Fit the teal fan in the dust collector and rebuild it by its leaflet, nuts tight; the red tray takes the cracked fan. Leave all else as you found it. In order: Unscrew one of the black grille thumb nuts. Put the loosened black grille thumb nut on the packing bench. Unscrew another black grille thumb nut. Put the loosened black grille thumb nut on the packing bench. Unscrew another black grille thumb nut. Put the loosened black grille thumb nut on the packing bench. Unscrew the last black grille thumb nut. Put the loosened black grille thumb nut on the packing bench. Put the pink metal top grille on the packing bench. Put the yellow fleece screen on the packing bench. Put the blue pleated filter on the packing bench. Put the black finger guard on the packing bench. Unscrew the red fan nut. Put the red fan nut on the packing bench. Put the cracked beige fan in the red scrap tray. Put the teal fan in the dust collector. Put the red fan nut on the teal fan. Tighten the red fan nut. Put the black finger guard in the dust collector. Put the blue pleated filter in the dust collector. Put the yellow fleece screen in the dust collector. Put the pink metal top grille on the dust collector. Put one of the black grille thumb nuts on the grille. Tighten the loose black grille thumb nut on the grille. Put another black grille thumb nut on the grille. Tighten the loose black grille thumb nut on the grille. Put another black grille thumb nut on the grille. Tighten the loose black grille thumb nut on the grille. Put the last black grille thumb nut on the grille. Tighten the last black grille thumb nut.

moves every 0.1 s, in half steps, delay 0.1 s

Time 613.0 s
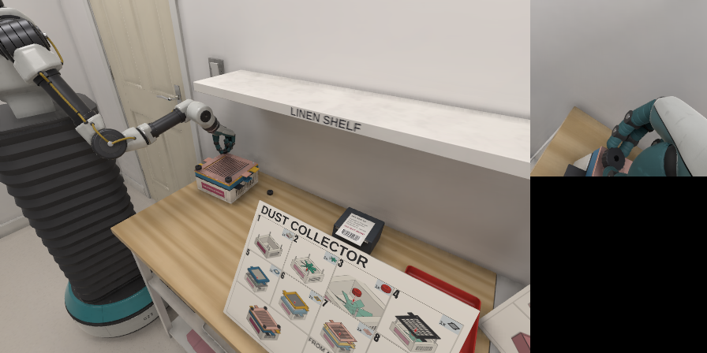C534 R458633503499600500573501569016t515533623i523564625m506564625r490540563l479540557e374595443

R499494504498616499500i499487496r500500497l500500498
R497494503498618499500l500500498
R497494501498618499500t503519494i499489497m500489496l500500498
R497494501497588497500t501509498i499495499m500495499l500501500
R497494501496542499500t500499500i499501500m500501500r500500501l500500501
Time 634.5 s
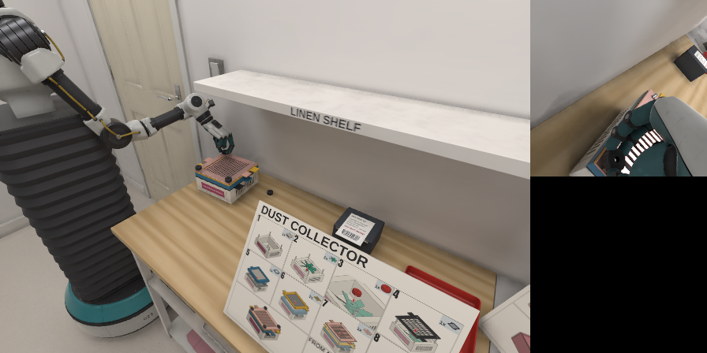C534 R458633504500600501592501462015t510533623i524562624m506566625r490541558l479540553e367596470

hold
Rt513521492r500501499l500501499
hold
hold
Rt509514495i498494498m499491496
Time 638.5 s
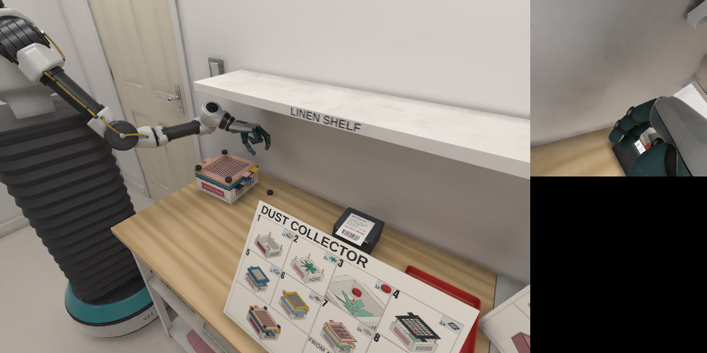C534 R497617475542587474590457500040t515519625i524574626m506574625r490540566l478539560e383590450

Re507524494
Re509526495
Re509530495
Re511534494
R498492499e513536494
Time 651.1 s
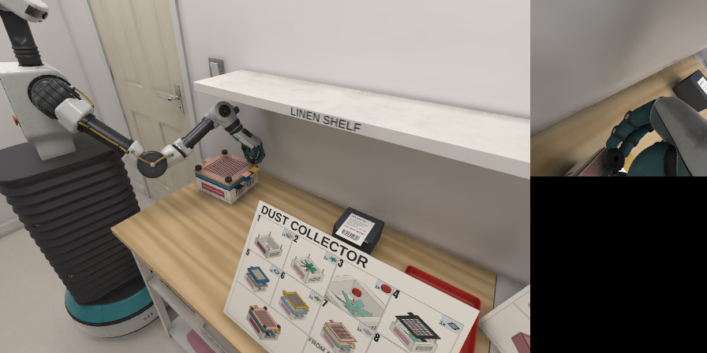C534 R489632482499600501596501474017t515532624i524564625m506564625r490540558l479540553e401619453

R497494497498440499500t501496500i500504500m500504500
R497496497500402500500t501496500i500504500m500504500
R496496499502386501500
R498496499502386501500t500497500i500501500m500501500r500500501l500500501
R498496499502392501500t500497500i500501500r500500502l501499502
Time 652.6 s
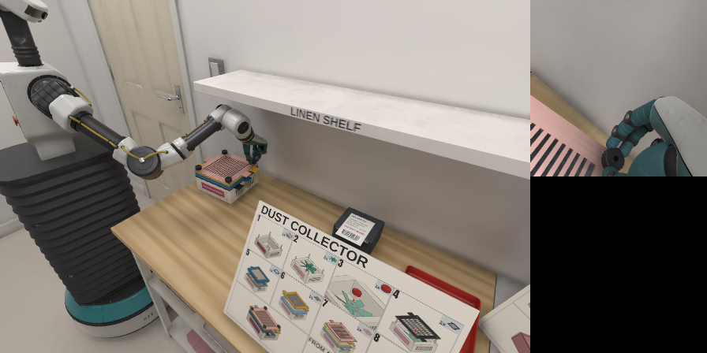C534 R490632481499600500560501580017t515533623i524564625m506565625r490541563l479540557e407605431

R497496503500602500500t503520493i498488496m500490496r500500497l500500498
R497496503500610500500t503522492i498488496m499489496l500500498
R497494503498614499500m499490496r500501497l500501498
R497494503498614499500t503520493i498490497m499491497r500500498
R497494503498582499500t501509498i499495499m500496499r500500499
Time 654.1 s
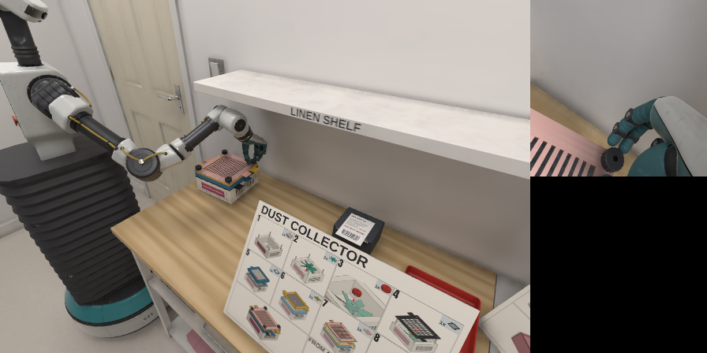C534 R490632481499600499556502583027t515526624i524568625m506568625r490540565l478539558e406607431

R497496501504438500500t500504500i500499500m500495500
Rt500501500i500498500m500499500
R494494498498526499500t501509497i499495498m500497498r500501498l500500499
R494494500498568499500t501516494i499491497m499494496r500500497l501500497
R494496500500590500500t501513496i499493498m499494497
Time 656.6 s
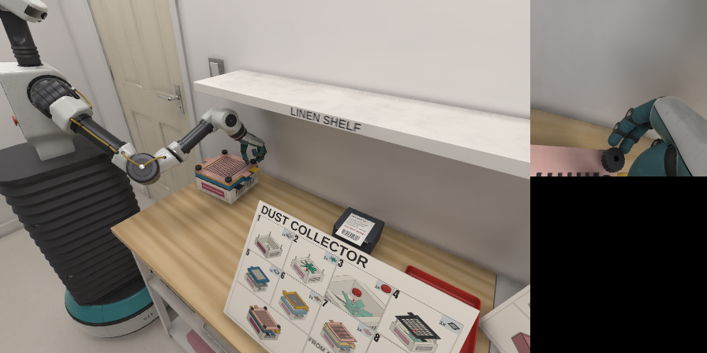C534 R489633481500600498582501557030t515524624i523569625m506569625r491540565l479540558e403612434

R498494499502406501500
R498494499502406501500t500505500
R497494501504430501500t500504500i500496500m500496500
R497494501502466501500t500502499i500499500m500499500
R496496499500516500500t501511497i500495499m500496499r500501498l501501498
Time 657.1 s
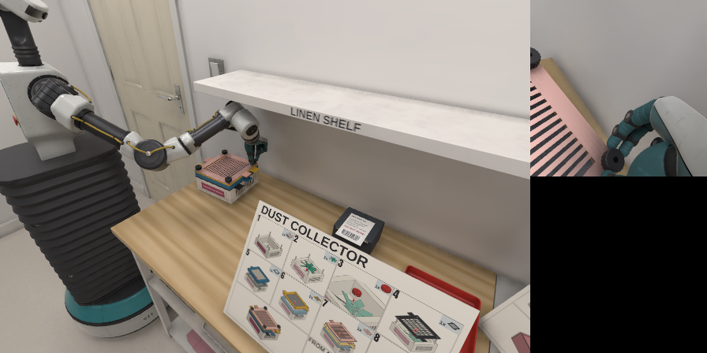C534 R490633481500600499524501597021t515529625i523565625m506565625r490540566l478539560e411602437

R496496499500560500500t502520493i499491497m500492496r500500497
R494494500501586498500t502524491i498489496m500490495l501501497
R495494502499594497500t503521492m500489495r500500497
R497494503499596497500t503521492i498488496m499488495r500500497l501500498
R496494505501602498500l500500498
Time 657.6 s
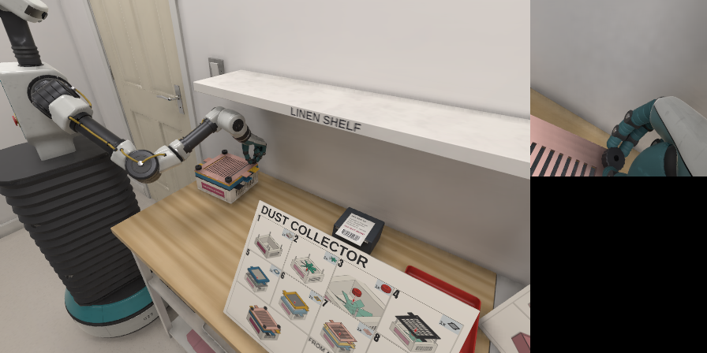C534 R490633481499600499574501567017t515533623i523564625m506564624r490540563l479540557e405608430

R497494503501610498500r500500497l500500498
R497494503499614497500
R497494503498612499500t502518494i498490497m500491497l500500498
R497494503498580499500t500508498i499496499m500496499r500501500l501500500
R497494503t500499500i500501500m500501500r500500501l500500501
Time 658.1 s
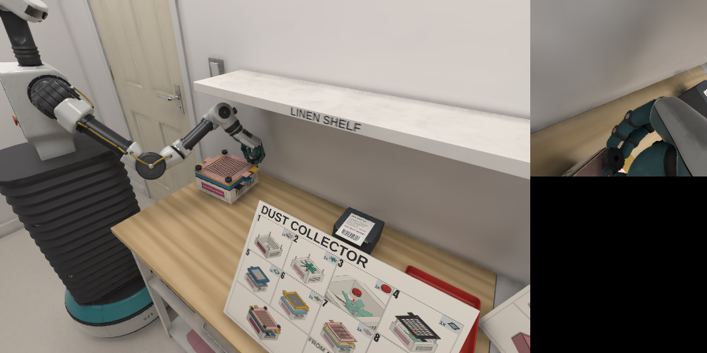C534 R489633482500600501598500479016t515532623i523564625m505564625r490540559l478540554e401619450

R498494499497472501500t500497500i500503500m500503500
R496494499499420502500t501496500i500504500m500504500
R497496497500390500500
R497496497500384500500t500498500i500501500m500501500
R498496499500388500500t500497500i500501500m501501500r500500502l500500502
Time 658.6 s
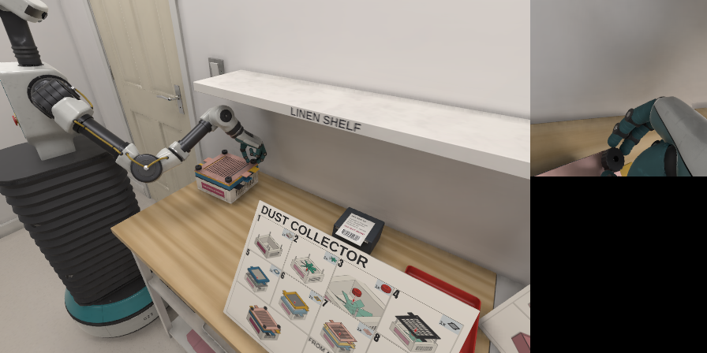C534 R489633481500600499596500527025t515528624i523568625m505568625r490540561l478540555e401617441

R497494501502398501500t500497500m501501500
R499494502502402501500t500503501i500497501m501496501r500500505l501499504
R500494500502404501500t500503501
R500494500502410501500i500496500m500495500
R497496501502442501500m500498499
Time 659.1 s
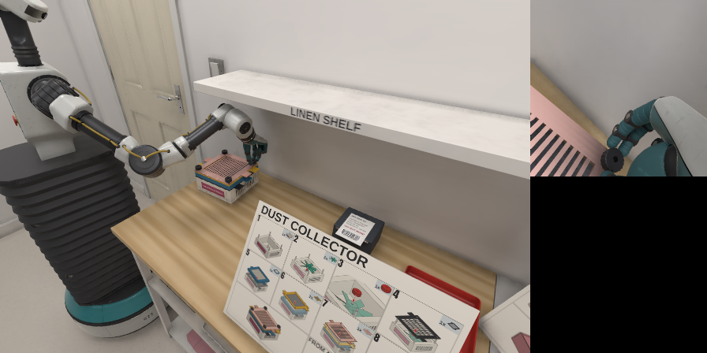C534 R490633481500600499540501592022t515528625i523566626m506565626r490540565l479539559e408605433

R496494500502480501500t500510497i500494498m500495497r500501499l500500499
R494496498500530500500t501520493i499491497m500491496r500500497l500500497
R494494498500570500500t502525490i498488496m500489495l501500497
R494494500501590498500t503523492r500500497
R495494502501594498500i498488496m499488495r500500497l501501497
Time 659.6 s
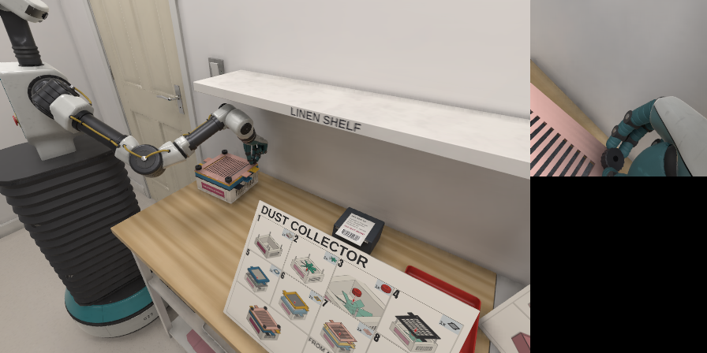C534 R490633481499600499552501585016t514532623i524564625m507564625r490540563l479539557e409604432

R494494504500598500500
R496494505498606499500r500500497
R497494503499614497500r500501497l500500498
R497494503499614497500
R497494503498604499500t502516495i499491498m500491497r500500499l500500499
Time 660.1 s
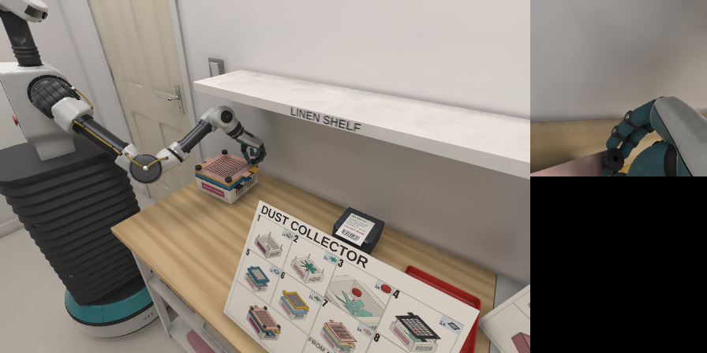C534 R490633481500600500599500510016t515532624i524564625m506563625r490540559l479540553e402616440

R496494505498566499500t500505499i500497499m500498499r500500501l500500501
R497494503498518499500t500499500i500501500m500501500
R498494499500456500500t501497500i500504500m500503500r500500501
R496494499499410502500t501494500i500506500m500505500r500500501
R497494497499388502500t501493500i500506500m500506500r500500502l500500502
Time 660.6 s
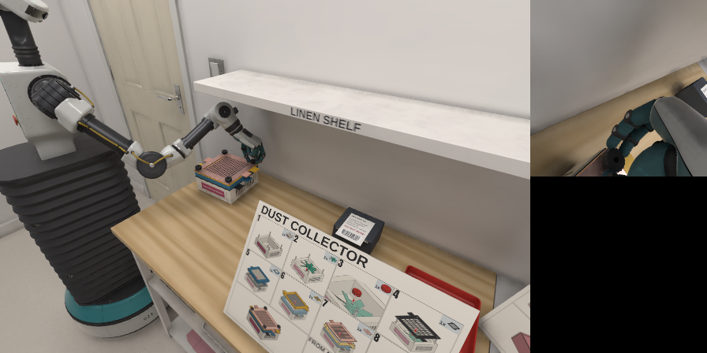C534 R490632482500600500600500493021t515529624i524566625m506566625r490540559l479540554e401619452

R498496499500386500500t500495500i500502500m500503500r500499503
R498496499502392501500
R498496499502400501500t500503500m501498500r500500505l500499504
R500494500502402501500t500505500i500496500m501496500
R500494500502404501500m500496500
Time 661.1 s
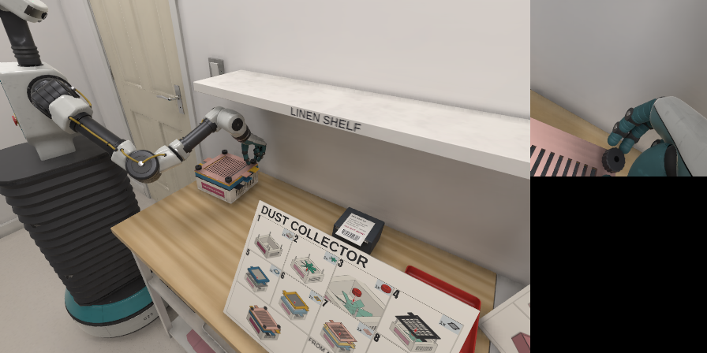C534 R490633481500600498564501577029t515525624i524569625m506569625r491539564l478539558e405608431

R498494499502420501500t500504500i500496500m500495500
R497494501502454501500t500503500i500496500m500495500
R496494500500496500500t500501500i499500500m500499500
R496496500500544500500t501510497i499496499m500496498r499500498l501500499
R494496498501576498500t502520493i498492497m499492496r500500497l501501497
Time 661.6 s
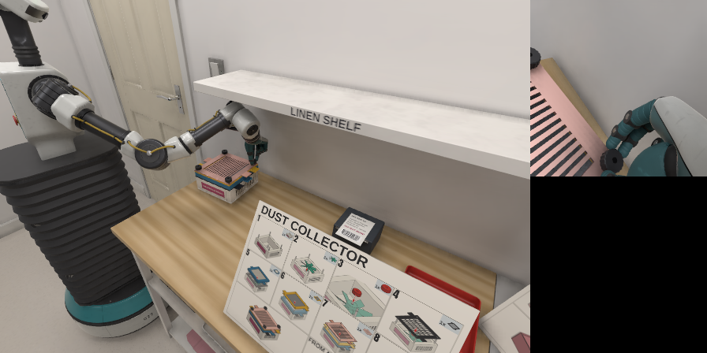C534 R490632481499600499529501596021t515529624i524565625m506564625r491540566l478539559e412602438

R494496500501590498500t503524491i499489496m499489495
R495494502501594498500t503521492r500500497
R496494505501602498500t503521493i498487496m500488495r500500497l500500498
R496494505499610497500l500500498
R496494505498612499500i498488497r500500497l500501498
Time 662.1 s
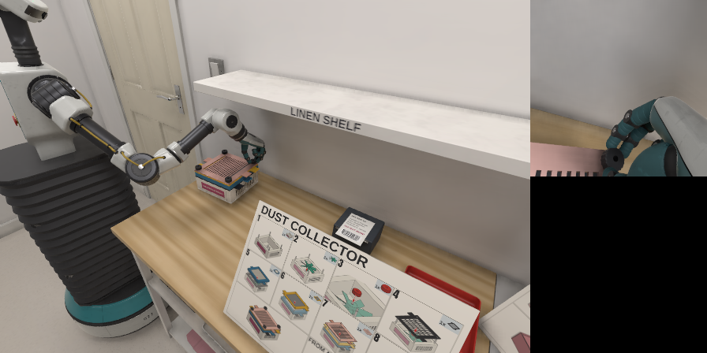C534 R490633481500600500590500543016t514532623i524564625m506563625r490540562l479540556e403612432

R499494504498614499500r500500497l500501498
R497494503498594499500t502512496i499494498m500494497r500500499l500500499
R496494505498554499500t500502500i499500500m500499500r500500501l500499501
Rt500498500i500503500m500502500
Rt501496500i500504500m500503500
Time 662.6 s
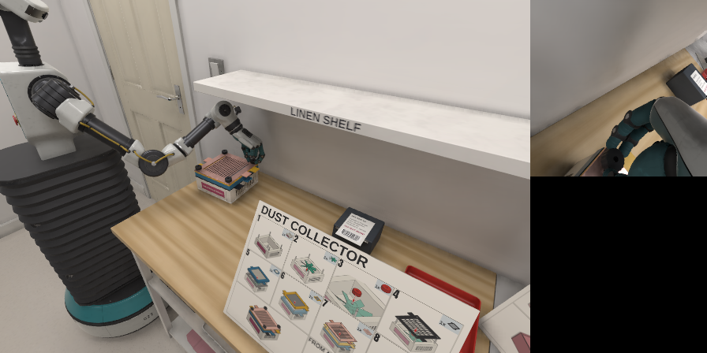C534 R490632482500600500596500471019t513531624i524564625m506565625r490540560l478540554e401619455

Rt501496500i500504500m500504500r500500501
Rt501497500
Rt500497500i500501500r500500501l500500501
R498496499500496500500m500501500r500500502l500500502
R497498497500460500500t500498500i500501500r500501503l501499502
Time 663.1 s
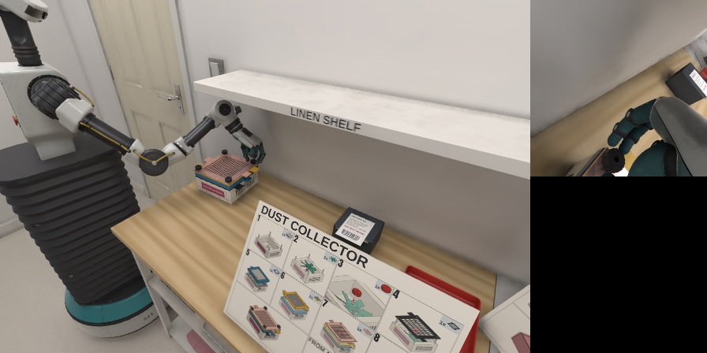C534 R490632482500600500596500471027t514526624i524569625m506569625r491540561l478540555e401619456

R496498494500418500500m500501500r500501503l501499503
R496496494500392500500r500500502l500500502
R497494497502384501500r499500502l500500502
R496494499502390501500t501499500
R498494499502398501500t501499501
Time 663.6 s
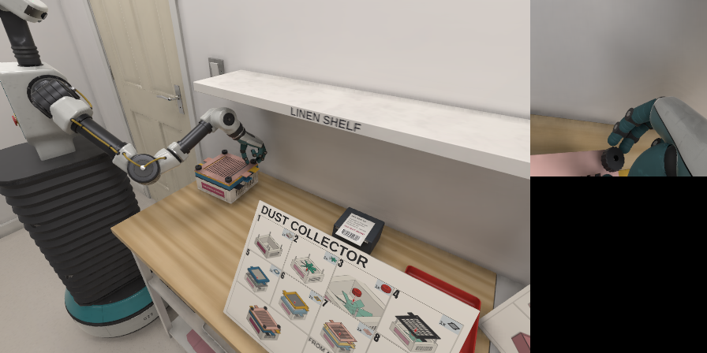C534 R489633481499600499588501547030t514525624i524569625m506570625r490540565l479539559e402614435

R499494502502404501500t501504501i500496500m500495500r500500501
R500494500502404501500t500504500
R498494499503412499500t500505500i500496500m500495500
R497494501503444499500t500505500i500495500m500496500
R496496500502486501500t500504499i500499499m500498499r500500499
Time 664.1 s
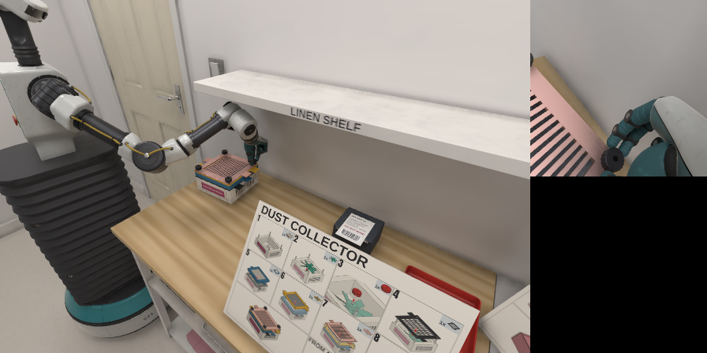C534 R490633481500600499527501596022t515528624i524566625m506565625r490540566l479539559e410603435

R494496498500536500500t501512497i499495499m500495498r500500498l500501498
R494496498500572500500t502521492i498492497m500492496r500500497l501500497
R494494500501590498500t503523492i498489497m500489495r500500497l501501497
R495494502501594498500t503522492i498487496m499486495r500500497l501501497
R497494503499598497500r500500497
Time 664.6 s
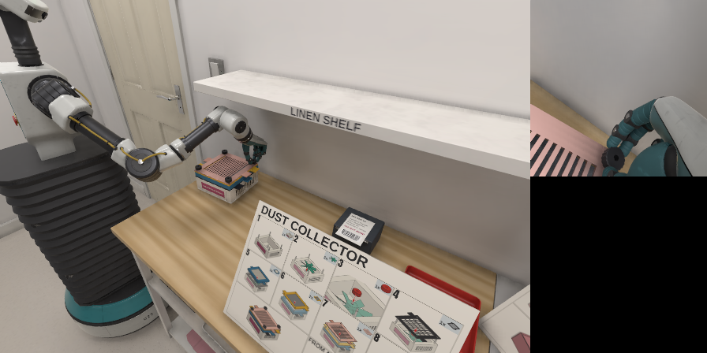C534 R489633481500600500567500574017t515533623i524565625m506565625r490540563l479539556e406606430

R497494503498606499500r500500497l500500498
R497494503500614500500m500488495r500500497l500500498
R497494503501616498500
R497494503498602499500t502515496i499492498m501492497
R497494503496564499500t500504499i500498500m500498500r500500501l500500501
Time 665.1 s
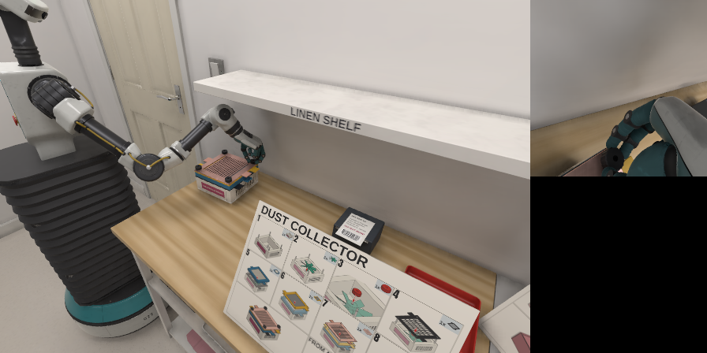C534 R489633482500600501599500488016t515532624i524564625m505563625r490540559l479540553e401618446

R497494501498510499500t500499500i500502500m500502500
R496496499500450500500t500497500i500504500m499503500
R497496497499408502500t500494500i500506500m500505500r500500501l501500501
R497494497500388500500t500493500i500505500m500505500r500500502l500500502
R498494499500386500500t500495500i499502500m501503500r500501503l500500503
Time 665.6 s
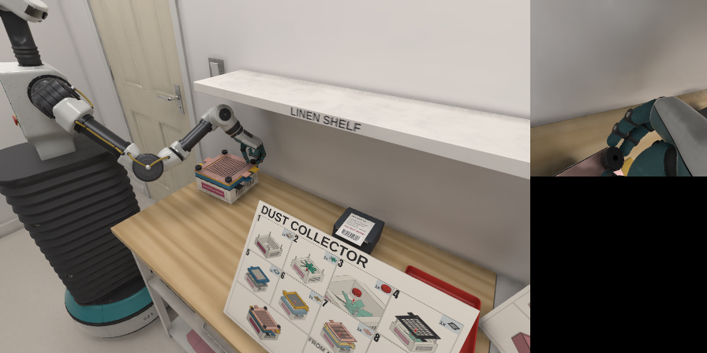C534 R489633481499600499599501514026t515527624i524569625m505568626r490540561l479540555e401618445

R497494501502392501500r500501503
R499494502502398501500t500504500i500497500m501496500r500500504l501499504
R500494500502404501500t500505500i500495500m500494499
R501494498502404501500
R498494499503420499500t500504500i500495500m500495500
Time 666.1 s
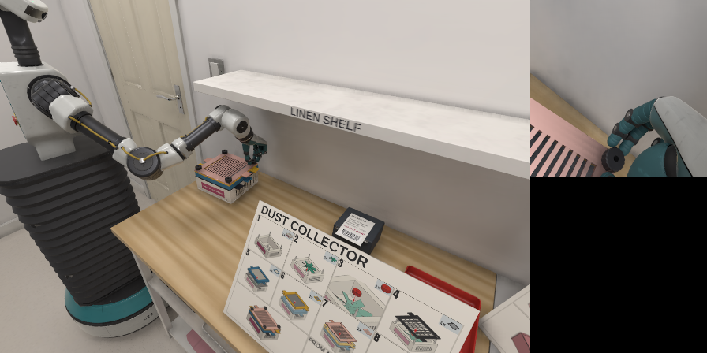C534 R490633481500600498550502587024t515528624i524567625m506566625r490540566l479539560e407606431

R497494503503454499500t500501500i500499500m501500500
R496496500500502500500t501505499i500497499m500498499r500500499l500500499
R494496498500550500500t501513496i499494498m500494497r500500497l500500497
R494496498500580500500t502520493i498490497m499490496
R494494500501592498500t502516495i499492498m500491497r500500497l501500497
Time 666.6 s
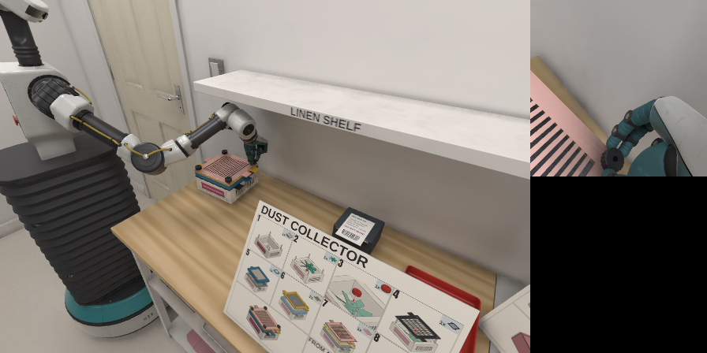C534 R490633481500600499544501590018t514531624i524565625m506565625r490540564l479539558e410603434

R495494502501596498500t503516495i498490497m500490496r500500497l501501497
R497494503501602498500t503518493i498489496m500489495
R497496503500610500500t504520493i498488496m499488495r500500497l500500498
R497494503498614499500r500500497l500500498
R497494503498616499500l500500498
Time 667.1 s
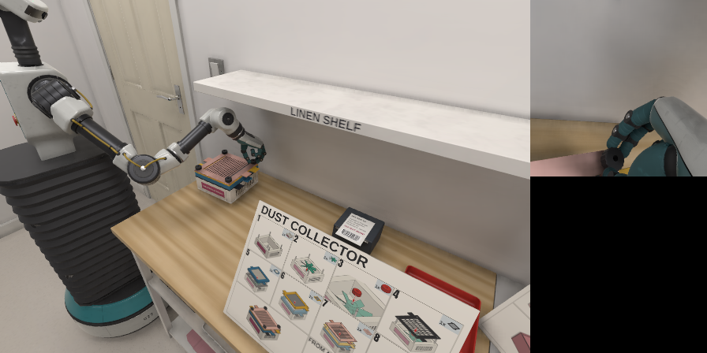C534 R490633481499600501598500522017t514532623i524564625m506563625r491540560l479540554e402615436

R496494505498590499500t501510497i499494498m500495498r500500499l500500499
R497494503498550499500t499500500i499500500m501501500r500500502l500500501
R497494501498492499500t500498500i500503500m501503500r500500502
R496494499498436499500t500496500i500504500m501504500
R497496497500398500500i500504500m500503500
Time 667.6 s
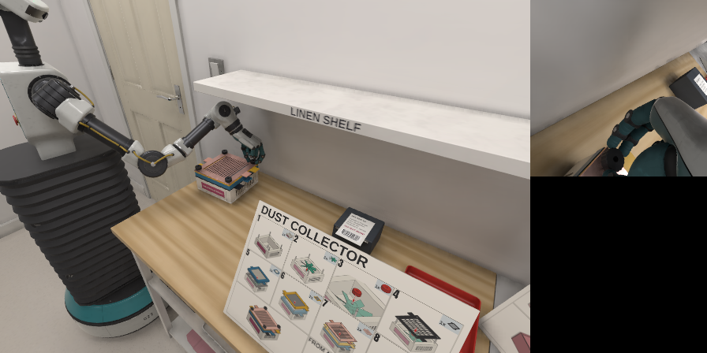C534 R490633482500600500598500482021t514530624i524566625m506566625r491540560l479540554e401619454

R497496497500386500500i500501500m500502500
R498494499500388500500t501497500i500501500m500502500r500500502l500500502
R497494501502394501500r500501504l500500503
R499494502502400501500t501503501i500497501m500496501r499500505l500499505
R500494500502404501500t500503501
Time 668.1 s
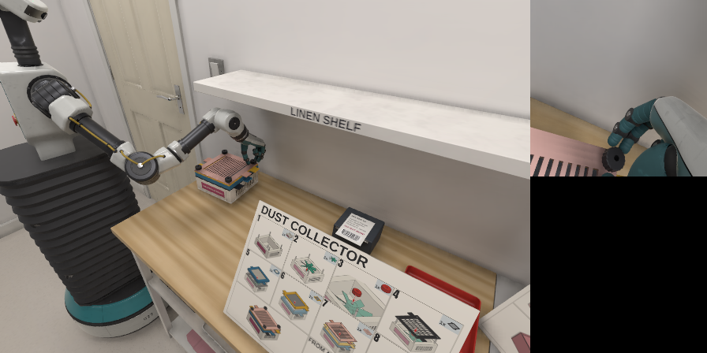C534 R489633481500600499572501570028t515526624i524569625m506569625r491540563l479540556e404610431

R501494498502408501500i500496500m500495500
R498494499502430501500t500501500m500499499r500500501
R495494502502466501500t501507498i499495498m500496498r500500499l501500499
R496494500500516500500t502516495i499491498m500492497r500500497l501501498
R494494498500560500500t502517495i499492498l501501497
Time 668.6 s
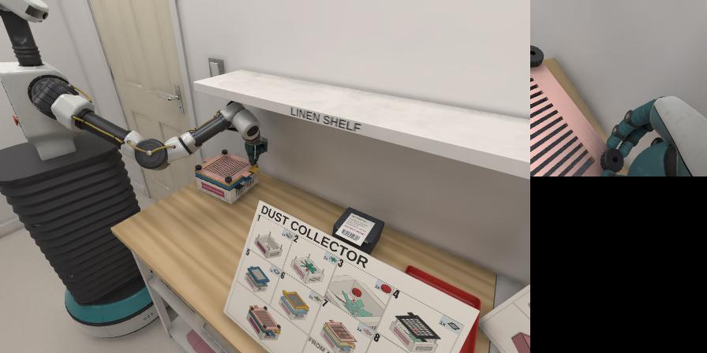C534 R490633481500600500525501597020t515530624i523565625m506564625r490540565l479539559e412602438

R494494500501586498500t502517495i499492498m499492497r500500497
R495496502501594498500t503518494i498490497m499490496r500500497l501500498
R497496503501598498500t504520493i498488496m499488495l500500498
R497496503498604499500t504522492i498487496m500487495r500500497l500500498
R497494503498610499500i498488496l500500498
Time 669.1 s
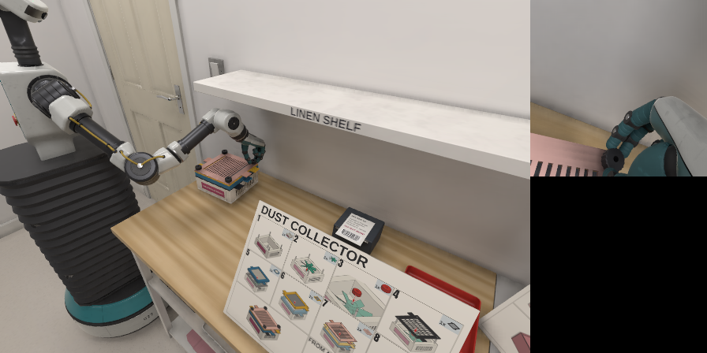C534 R490633481500600500585500552017t514532624i524564625m506564625r490540561l479540555e404610430

R497494503498614499500r500501497l500501498
R497494503499612497500t503519493i498490497m499490496r500500498l500500498
R497494503498578499500t501508498i499496499m500496499r500500499l501500500
R496494500498536499500t500499500i500501500m500501500r500500502l500500501
R496494499t501497500i500503500m500503500r500500502l500500502
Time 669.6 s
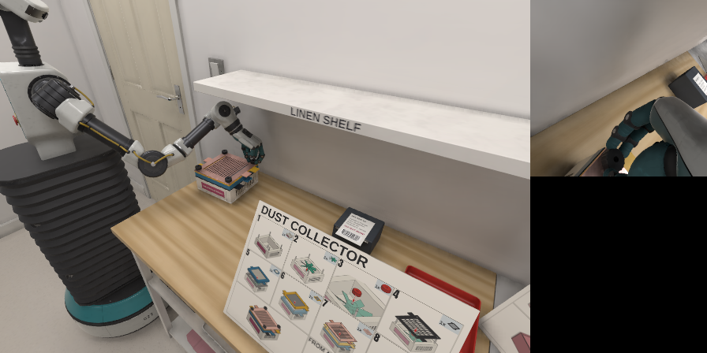C534 R490633482500600500596500472018t513531624i524564625m506564626r490540558l479540553e401619454

Rt501496500i500505500m500504500
Rt501494500i500505500m500505500r500500502l500500502
Rr500501503
Rm500502500r500500504l500500503
R497498501500484500500r500501503l500500502
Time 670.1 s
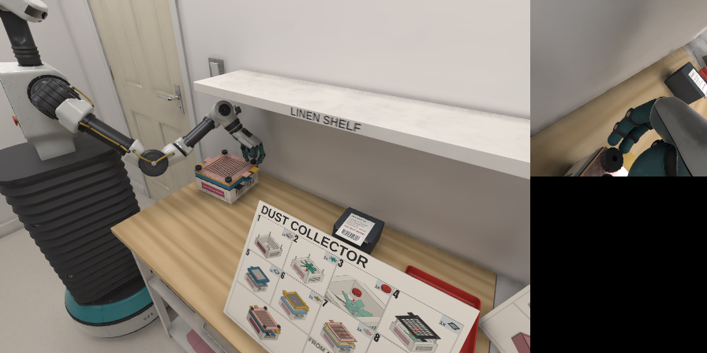C534 R489632482500600500596500471030t514525624i524570625m506570626r490540562l478540556e401619456

R497498501500442500500r500500502
R496498499499404502500t501500500r500500502l501500501
R497494497502388501500
R497494497502386501500l500500501
R498494499502392501500
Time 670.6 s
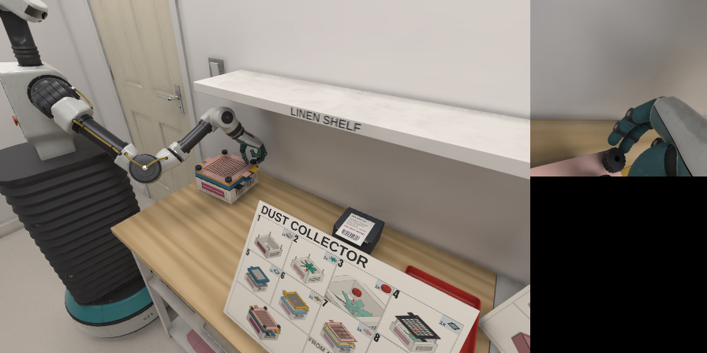C534 R489633482499600499593501536031t515524624i524570625m506570626r490540565l479540558e402616439

R498494499502400501500t500504500i500495500m500495500l500499502
R500494500503404499500l501499501
R501494498502404501500i500495500m500494500
R498494499504424501500t500503501i500495500m500495500
R497494503504460501500t500503501i500499500
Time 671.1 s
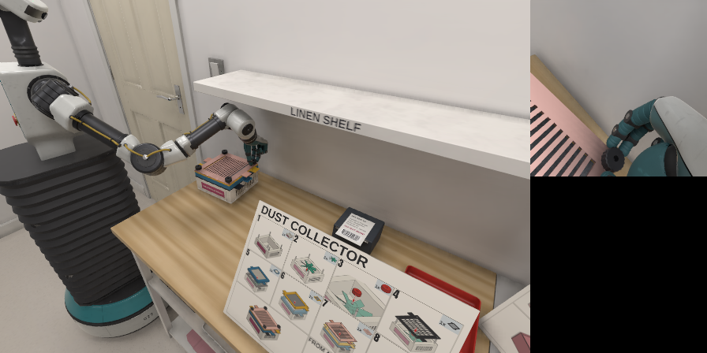C534 R490633481499600499533501594022t515528624i524565625m506565626r490540566l479539559e409604434

R496496500501506498500t500504500m500499499
R494496500498552499500t500507498i499496499m500496498
R494496500498582499500t501515495i499492498m500493497r500500497l500500498
R496494500501592498500t503518494i498489497m500489496
R495494502501596498500m500488495r500500497l501500497
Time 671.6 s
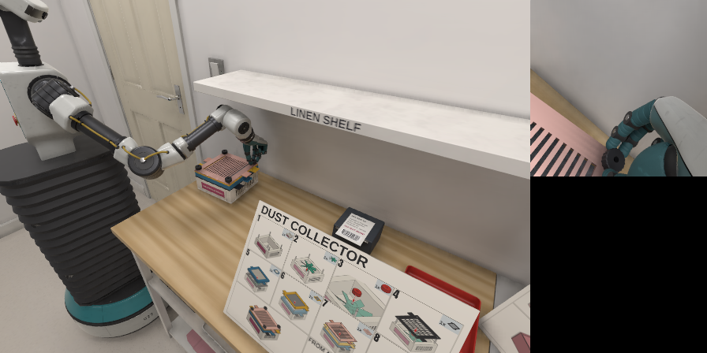C534 R490633481499600499559501581017t514531624i524563625m506564626r490540564l479539558e408606432

R495494502501602498500t503517494i498489497m499487495r500500497l501501497
R497494503498610499500r500500497
R497494503498614499500t503516495i499490497r500500497l500500498
R496494505498616499500t503514496i499491497m500490496l500500498
R494494504498588499500t501507498i499496499m500495498r500500499l500500499
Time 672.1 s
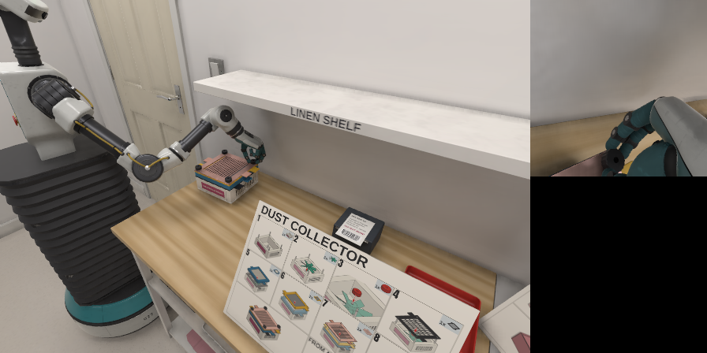C534 R490633482499600500600501500016t515531624i524562626m506562625r490540560l479540555e401618443

R494494504498544499500t500501500i500501500m500501500r500500501l500500501
R496494500498484499500t500498500i499503500m500502500
R496494499500430500500t501496500i500504500m500504500
R497496497499398502500t501493500i500507500m500506499r500500502l500500502
R496496499500386500500
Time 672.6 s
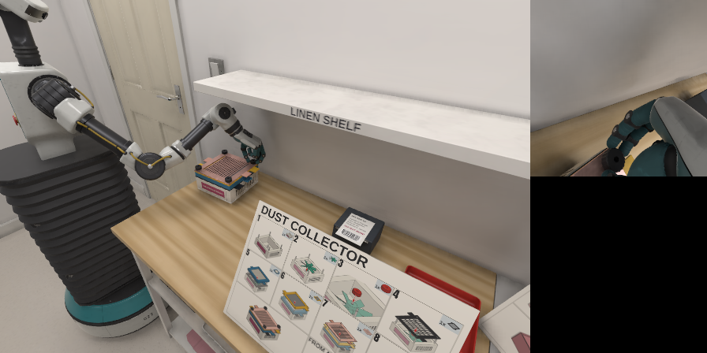C534 R489633482500600500600500502023t515528624i524566626m506567626r491540561l479540555e401619449

R498496499502388501500t500497500i500503499r500500502l500500503
R498494499502396501500t500499500m501500500r500500502
R500494500502402501500t500505500i500494500m501496500r499500504l500500503
R500494500502404501500i500496500
R501494498502408501500i500496500m500495500
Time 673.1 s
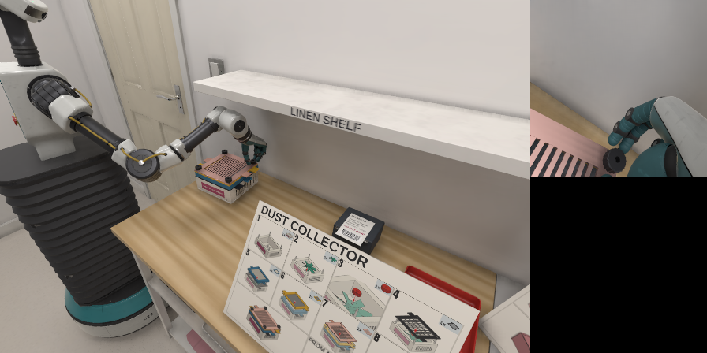C534 R489633482499600499558501582027t515526624i524568625m507569625r490540565l478539559e406608431

R497494501504434500500t500503500i500495500m500495500
Rt500503500m500495500
R496494499500522500500t500504499i499499500m500499499r500500499l501500499
R496494499498564499500t501513496i499496498m499496497r500500497l501500498
R496496500498586499500t502522492i498492496m499491495l501500497
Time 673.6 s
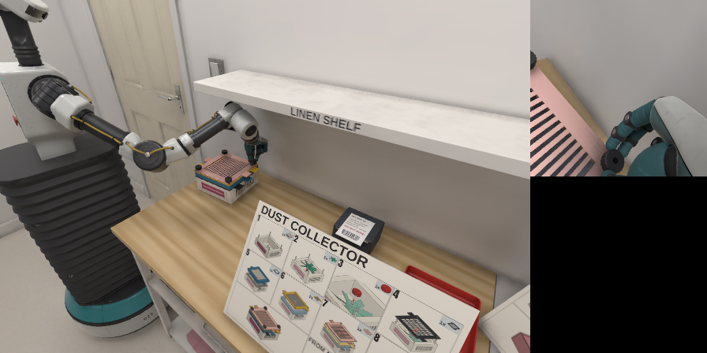C534 R490633481499600500536501593020t515529624i524564625m507565625r490540566l479540560e411602436

R495496502501594498500t502519493r500500497
R497494503501596498500t503520493i498489497m500490496r500500497l501500497
R497494503501602498500m500490496r500500497
R499494504500610500500t503520493i499488497m500489496r500500497l500500498
R499494504498614499500r500501497l500500498
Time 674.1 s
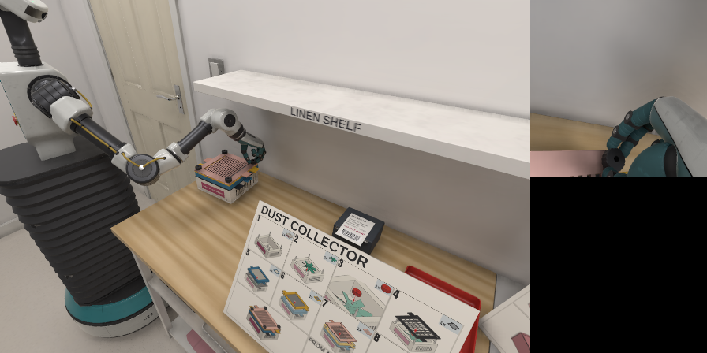C534 R489633482500600500594500534017t515532623i523563625m506564624r490540561l479540555e402613434

R497494503498610499500t502517494i499491497m499491497r500500498
R496494505498576499500t501507498i499497499m500497499r500500501l501500500
R497494503497528501500t500499500i499502500m500501500l500500501
R496494499499466502500t501497500i499504500m500503499
R496496499499416502500t501496500i499505500m500504499l500500501
